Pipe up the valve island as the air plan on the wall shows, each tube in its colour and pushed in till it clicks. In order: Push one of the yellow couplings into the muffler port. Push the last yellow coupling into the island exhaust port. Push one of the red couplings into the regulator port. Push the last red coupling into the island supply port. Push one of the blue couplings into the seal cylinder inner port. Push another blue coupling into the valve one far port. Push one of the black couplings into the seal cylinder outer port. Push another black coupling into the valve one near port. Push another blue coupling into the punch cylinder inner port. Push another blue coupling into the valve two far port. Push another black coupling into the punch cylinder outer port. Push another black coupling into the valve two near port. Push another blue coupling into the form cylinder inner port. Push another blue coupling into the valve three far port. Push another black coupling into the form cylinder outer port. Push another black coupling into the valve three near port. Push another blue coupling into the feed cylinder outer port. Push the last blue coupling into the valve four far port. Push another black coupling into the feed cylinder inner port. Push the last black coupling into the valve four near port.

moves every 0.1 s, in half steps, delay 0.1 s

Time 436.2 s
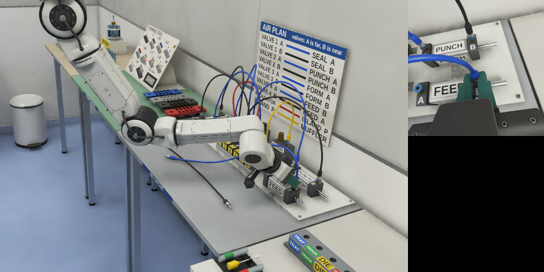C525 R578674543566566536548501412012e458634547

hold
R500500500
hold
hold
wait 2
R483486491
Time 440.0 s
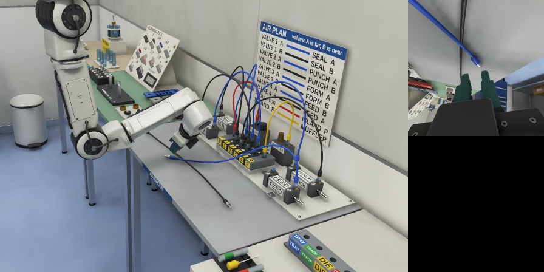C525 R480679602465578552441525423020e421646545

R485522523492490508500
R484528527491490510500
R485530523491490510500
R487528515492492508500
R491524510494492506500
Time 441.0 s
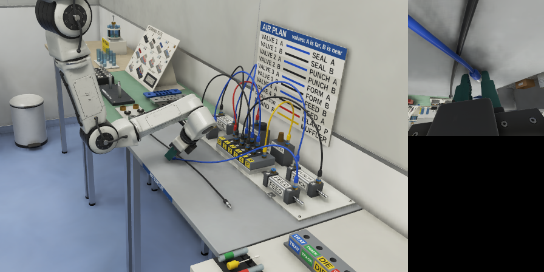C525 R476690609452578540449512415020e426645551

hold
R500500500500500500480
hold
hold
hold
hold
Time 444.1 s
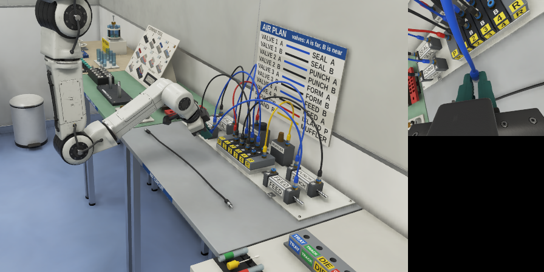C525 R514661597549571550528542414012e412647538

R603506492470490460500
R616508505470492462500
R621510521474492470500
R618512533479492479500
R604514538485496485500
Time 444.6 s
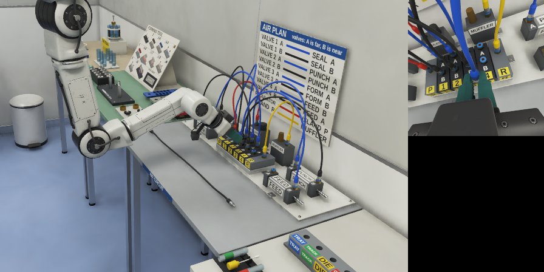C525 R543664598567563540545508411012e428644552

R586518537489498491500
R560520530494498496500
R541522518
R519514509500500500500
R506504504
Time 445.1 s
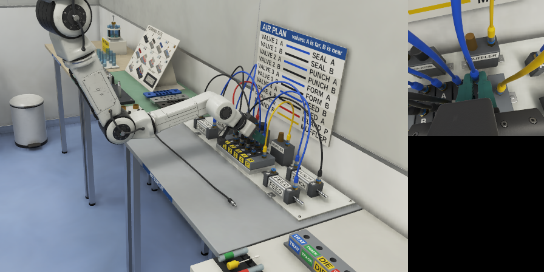C525 R561669606570562537548499412012e439640561

hold
hold
hold
hold
hold
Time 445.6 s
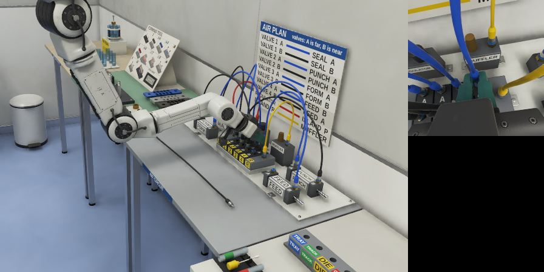C525 R561669606570562537548499412012e439639562

hold
hold
hold
hold
hold
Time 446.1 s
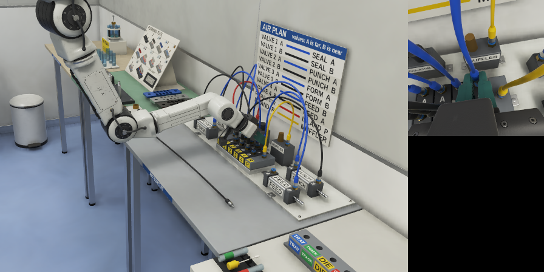C525 R561669606570562537548499412012e439639562

hold
hold
hold
R500504498
R500508498
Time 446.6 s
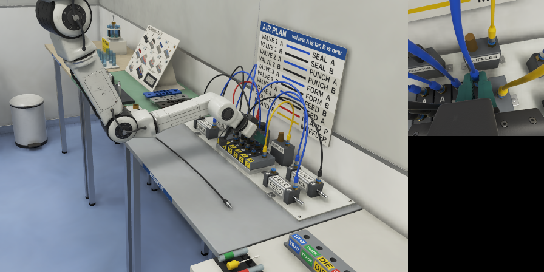C525 R561669606570562537548499412012e439639561

R500510498
R500508500
R500508500
R500508500
R500510500500500502500
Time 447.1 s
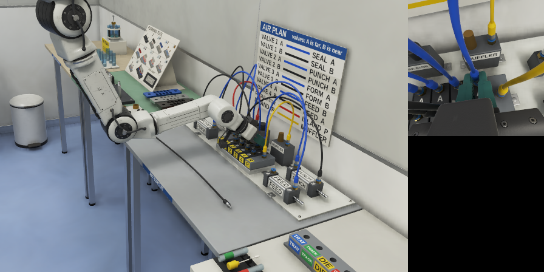C525 R561672606570562537548499412012e439640561

R500508498
hold
R500506500
hold
hold
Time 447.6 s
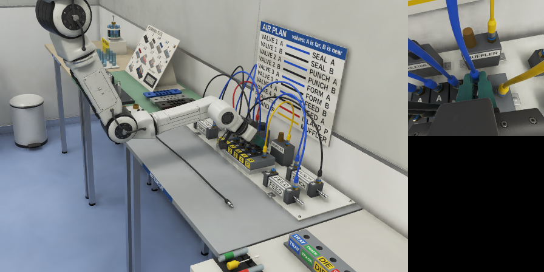C525 R561672606569562537548499412012e439640561

hold
hold
hold
R498512498498500502500
R498518498498500504500
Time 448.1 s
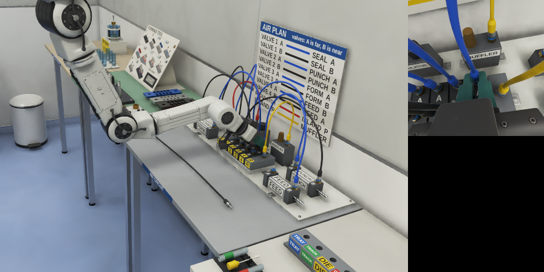C525 R561672606569562537548499412012e439640561

R496522498
R496524498498500506500
R494528498
R494532496
R494536496496500508500
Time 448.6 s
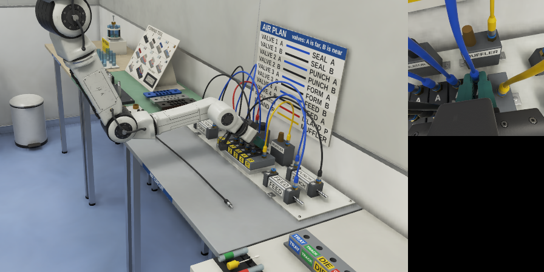C525 R561674606570562537548499412012e439640561

R494534496
R492536496
R492538496495500510500
R492540496
R492538496
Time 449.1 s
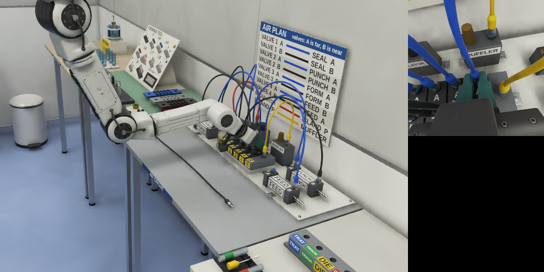C525 R561675606570561537548499412012e439640561

R494526498496500508500
R496514498498500506500
R498506498498500504500
R500500500500500502500
R500496500
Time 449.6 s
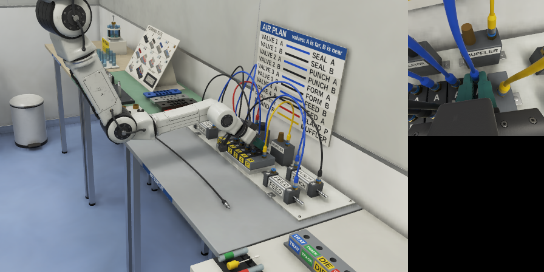C525 R561674606570562537548499412012e439640561

hold
hold
hold
hold
hold
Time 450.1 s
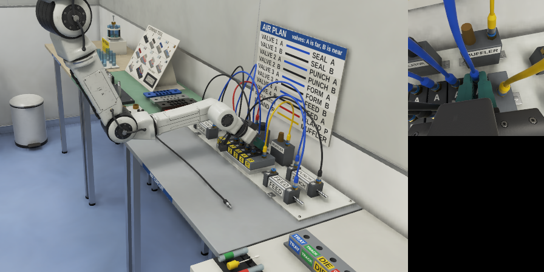C525 R561674606569562537548499412012e439640561

R500496500500500498510
R500498500500500498508
hold
R500498500500500500500
hold
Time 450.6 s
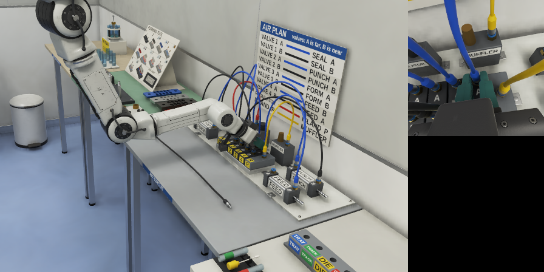C525 R561674606570562537547499412020e439640561

hold
hold
hold
hold
hold
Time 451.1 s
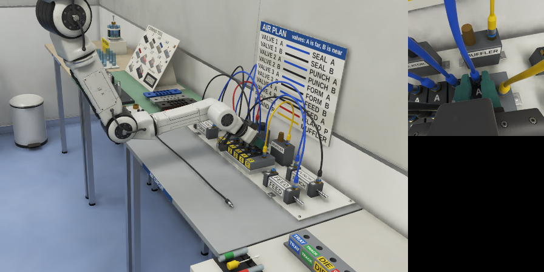C525 R561674606569562537547499412020e439640561

hold
hold
hold
hold
hold
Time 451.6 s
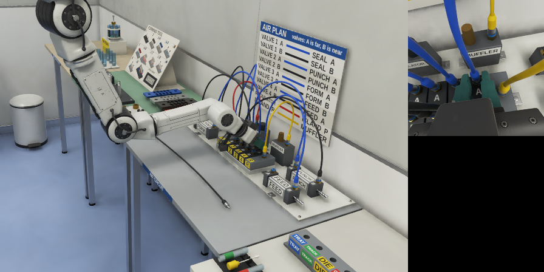C525 R561674606569562537547499412020e439640561

hold
hold
hold
hold
hold
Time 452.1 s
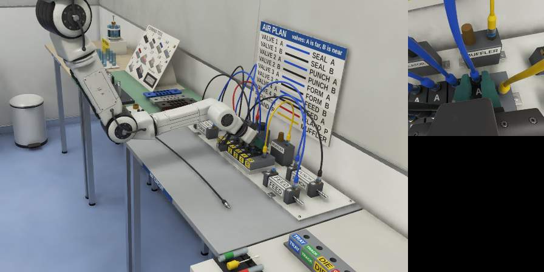C525 R561674606569562537547499412020e439640561

hold
hold
hold
hold
hold
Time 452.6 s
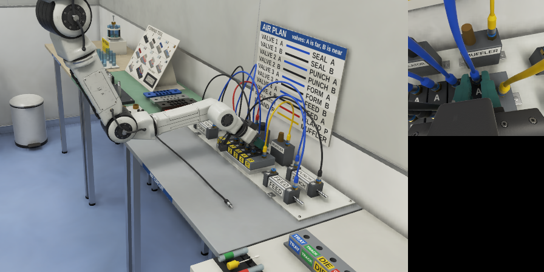C525 R561674606569562537547499412020e439640561

hold
hold
hold
hold
hold
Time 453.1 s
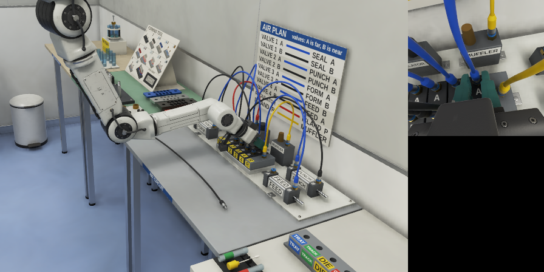C525 R561674606569562537547499412020e439640561

hold
hold
hold
hold
hold
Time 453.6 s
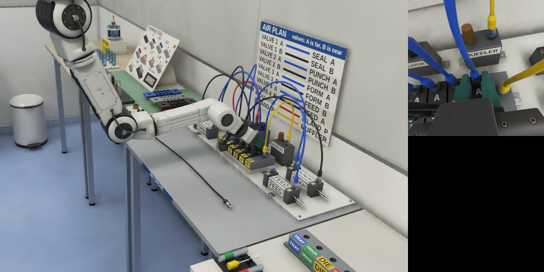C525 R561674606569562537547499412020e439640561

R483488491
R463474478498498500500
R440464464494496502500
R423458453488492505500
R411460441477484509500
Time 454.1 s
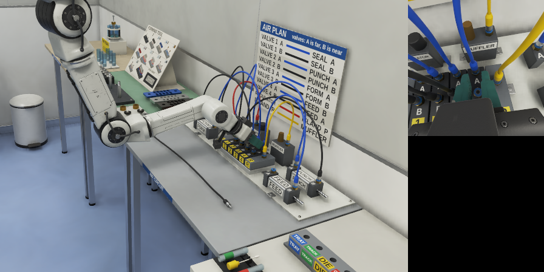C525 R554670602569563536549497413020e433642557

R410464432469478510500
R422474431463476512500
R438482434461474514500
R454490439459472514500
R465494444459472514500
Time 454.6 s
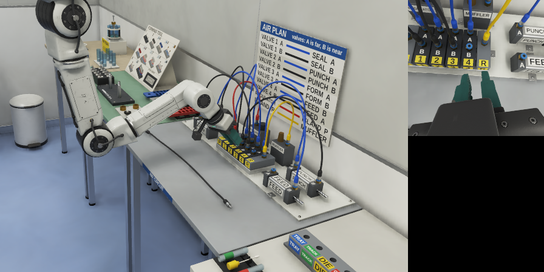C525 R531661583555579527567478429020e424646548

R473498446459472516500
R479502449459472516500
R481508451457472513500
R485510455457472513500
R487512455459474514500
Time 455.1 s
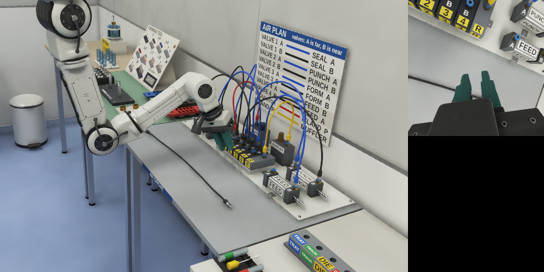C525 R525662570540592506585466460020e428645550

R489516457459474514500
R490518459459474514500
R492520461459472514500
R492524461459472514500
R492526461459474514500
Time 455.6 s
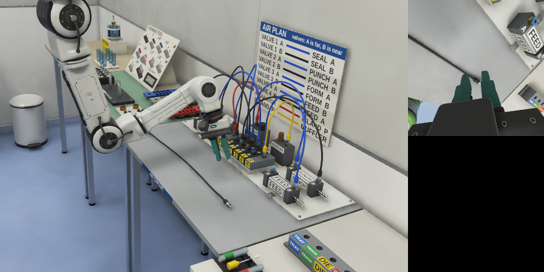C525 R522666559530593480595469495020e430644551

R494528464459474512500
R496528466459472512500
R498530466459472514500
R500530468461474514500
R502526474465478512500
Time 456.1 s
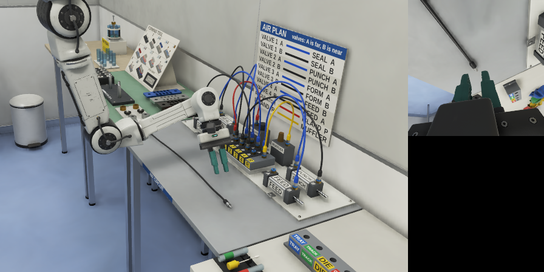C525 R521674549527584453595485528020e429645550

R503522478471480508500
R503516484478484507500
R503512488484488505500
R502506494492494502500
hold
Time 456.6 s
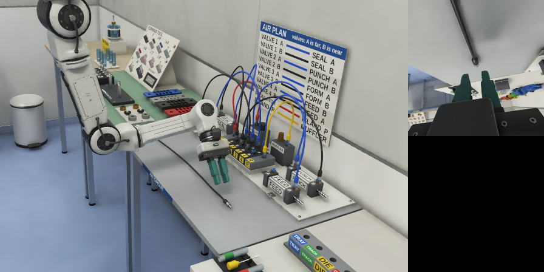C525 R522679545529574440590500544020e428645550

hold
R504504492
R509510483
R514516473
R514522469
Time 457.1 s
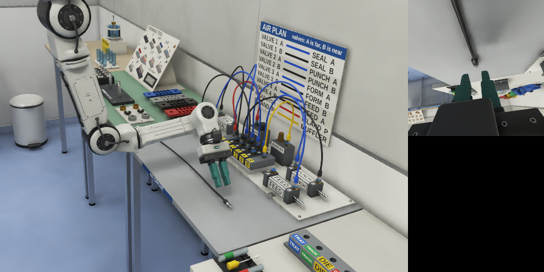C525 R523681542530574440590500544020e428645549

R514528471
R511528477
R509526483
R505524488
R502520494
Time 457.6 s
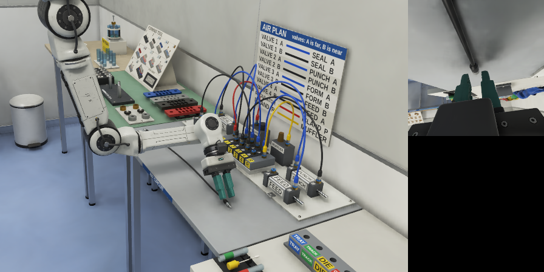C525 R526688536530574440590500544020e429645549

R500514498
R500506500
hold
hold
R500500500500500500480
hold
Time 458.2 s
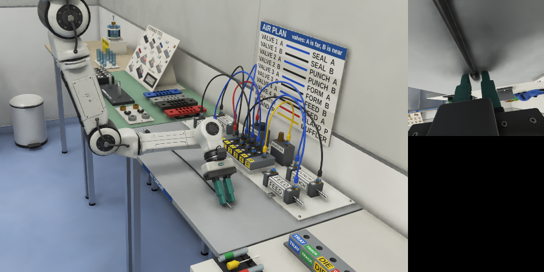C525 R526690535530574440590500544020e429645549

hold
hold
hold
hold
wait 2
R500476500504502498500
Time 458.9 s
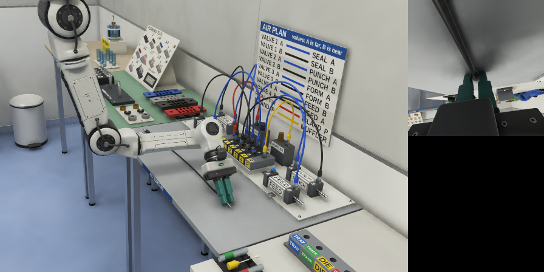C525 R526690535530574440590500544012e429645549

R502452502510506495500
R506438504523514489500
R508436508533518484500
R509440511539522482500
R511448511541524482500
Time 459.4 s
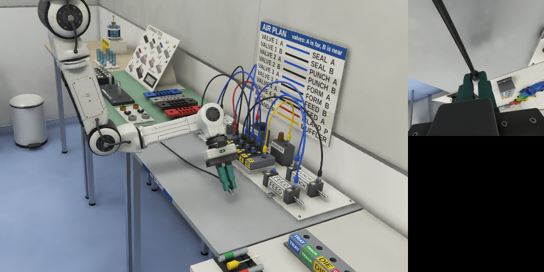C525 R528676537532583454594481530012e429645548

R515456513543524483500
R517462515545524483500
R517468519545524483500
R517472519543524485500
R519474521543524485500
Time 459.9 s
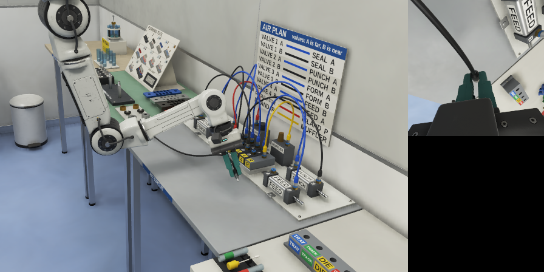C525 R532666541538591482592461497012e432644549

R521476521545526487500
R521480521545526487500
R521484523545526487500
R523488525545526489500
R524492528545526491500
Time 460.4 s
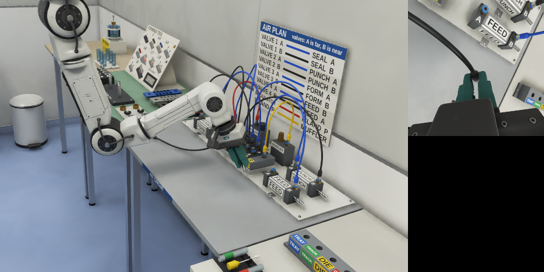C525 R538661547548587508581460458012e433644548

R526496528545528491500
R526498530545528493500
R530500532545528493500
R536504534542528495500
R548508541542530497500
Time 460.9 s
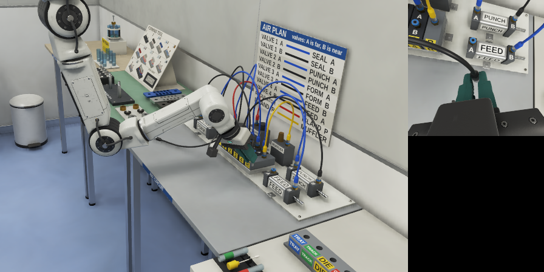C525 R546662556558577528564478426012e432644548

R559510546542530497500
R567516546534524498500
R568522542524518499500
R554524535514510499500
R537524522
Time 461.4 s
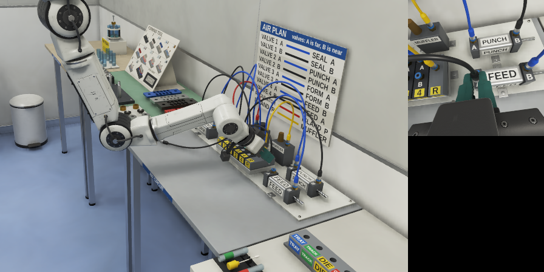C525 R562667567565567536548500412012e441641553

R517514511
R506506502
R500500500
hold
hold
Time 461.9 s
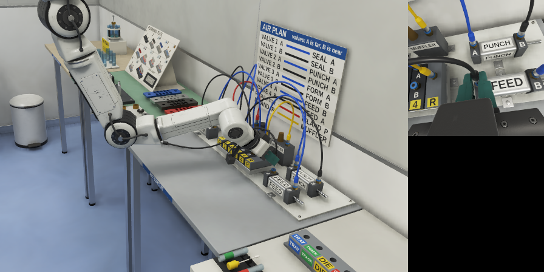C525 R564669568565567536548500412012e442640554

hold
hold
hold
hold
hold
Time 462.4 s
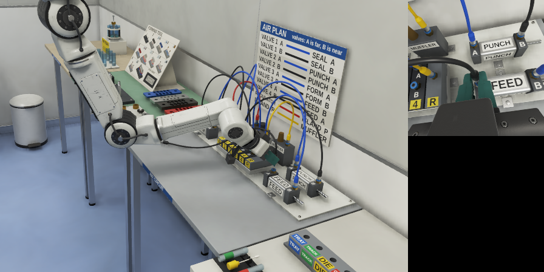C525 R564669568565567536548500412012e442640554

hold
hold
hold
hold
hold
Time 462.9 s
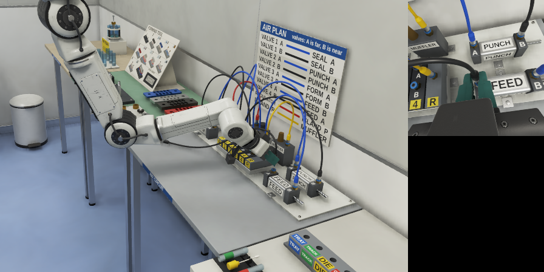C525 R564669568565567536548500412012e442640554

R500504498502502500500
R500508498
R498510498
R498510500
R500510500
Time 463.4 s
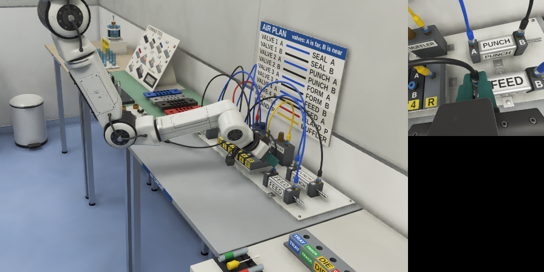C525 R564671568566566536547501412012e442640553

R500508500
R500508500
R498508500
hold
R498506500
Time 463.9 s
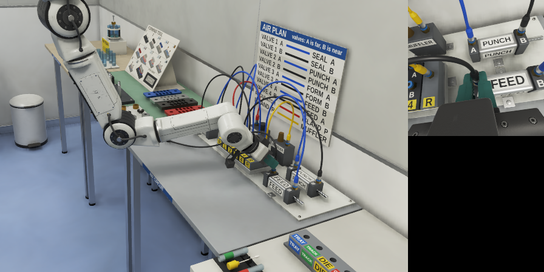C525 R564672568566566536547501412012e442640553

hold
hold
hold
hold
R498506498500500500500
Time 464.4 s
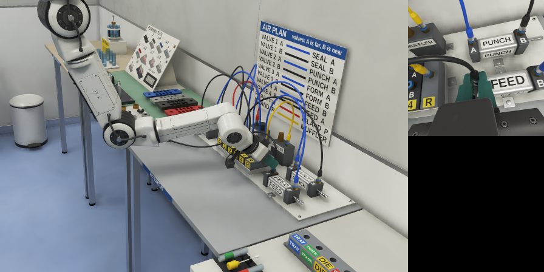C525 R564672568566566536547501412012e442640553

R498506498502500496500
R498512498
R496518498500500502500
R496522498
R496524498498500506500
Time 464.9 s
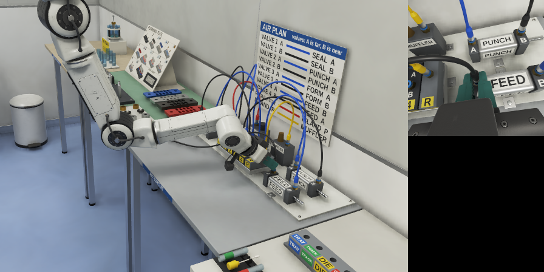C525 R564673568568563537547501412012e440641552

R496528498
R494532498496500508500
R494536498
R494540498495500510500
R494536498
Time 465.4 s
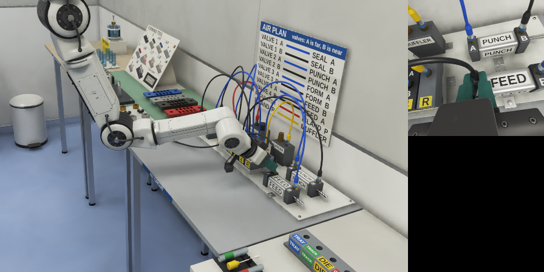C525 R564674568568563537547501412012e440641552

R492538496
hold
R494536496
R494526498496500508500
R496514498498500506500
R498506500498500504500
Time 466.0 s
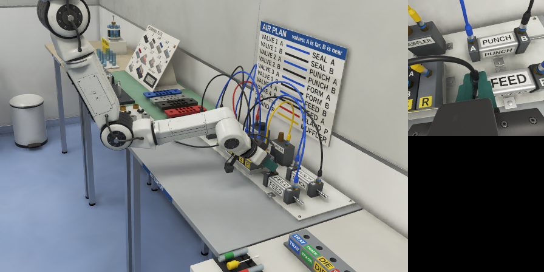C525 R564674568568563537547501412012e440641552

R500498500500500502500
R500496500
R500494500
hold
hold
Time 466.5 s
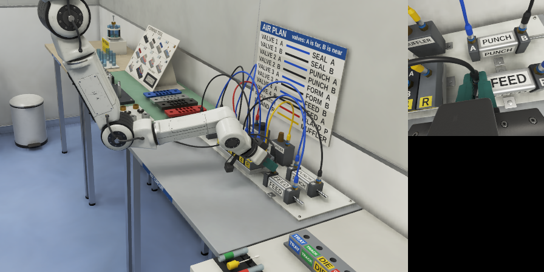C525 R564674568568564537547501412012e440641552

R500496500500500500510
R500498500500500498508
hold
hold
hold
hold
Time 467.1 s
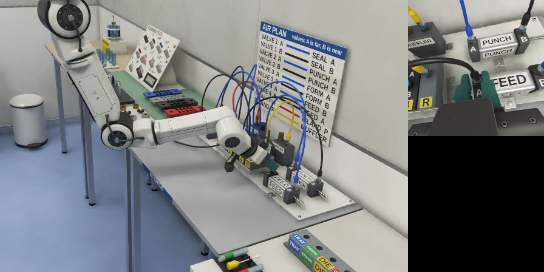C525 R564674568568563537547500412020e440641552

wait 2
R483486491502500502500
R463470482504500504500
R435454480507504512500
R415448489513510521500
R401456514518514533500
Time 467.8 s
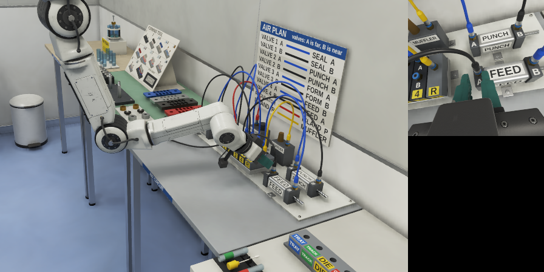C525 R557668565566565538546505411020e435643550

R395468542520514541500
R396480564519516547500
R397490578517516549500
R399498588515516551500
R400504594513516551500
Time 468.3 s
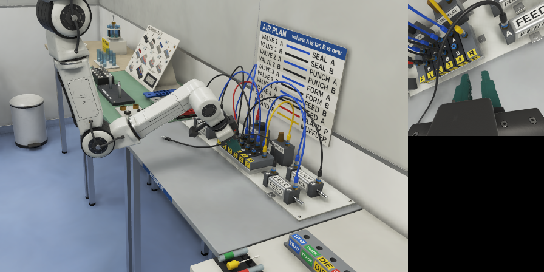C525 R527661579542580542523535409020e424646547

R404508598509516551500
R410512601507516553500
R416518603503516552500
R420522603501516552500
R424524606499514552500
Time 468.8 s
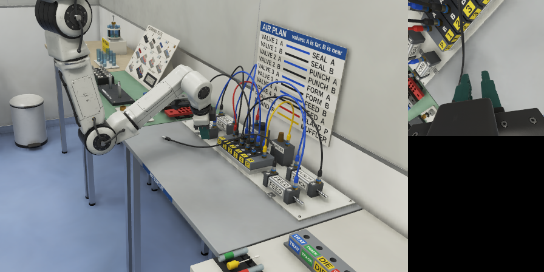C525 R503664605509590543490544411020e426645554

R428526602497514550500
R434528598493516550500
R438530594491516550500
R445530589489516549500
R449530579487516547500
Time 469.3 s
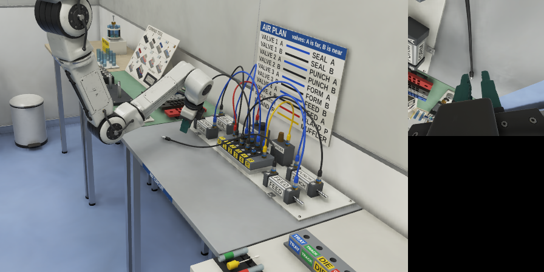C525 R485672631473588539460527412020e431640567

R458528564487516541500
R469524544490514535500
R482518527490510525500
R489512515493506518500
R494506506496504508500
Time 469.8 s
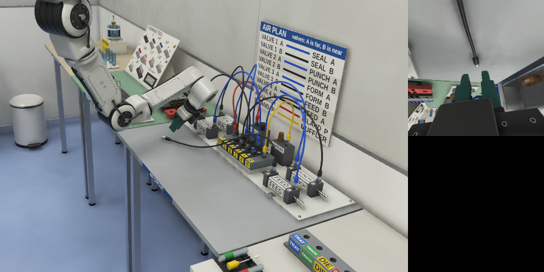C525 R477678644450580534445502416020e436635577

R498502500
R500498500500500500500
hold
hold
hold
